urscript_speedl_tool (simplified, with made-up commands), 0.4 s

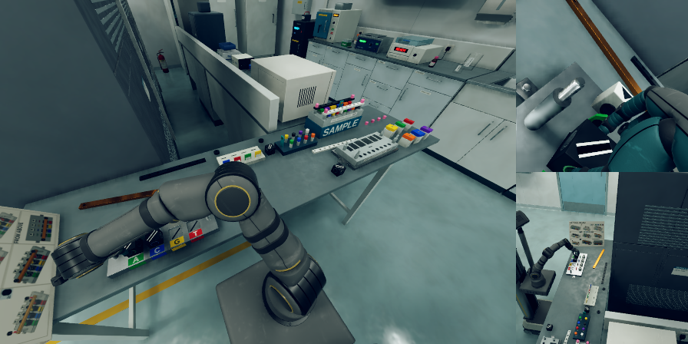R -387 527 205, 0 100 1, -44 -1 90, 22, tips 14 15 104, 13 62 105, 6 38 52. Base. Camera 584, 0 72 70, 100 0 0

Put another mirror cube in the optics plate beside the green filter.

speedl(in_tool([-0.003, 0.002, 0.000, 0.00, 0.00, 0.00]), a=5)
rq_move(233)
set_thumb([0.000, 0.000, 0.000])
set_index([0.000, 0.000, 0.000])
set_middle([0.000, 0.000, 0.000])
set_base([0.000, 0.000, 0.000])
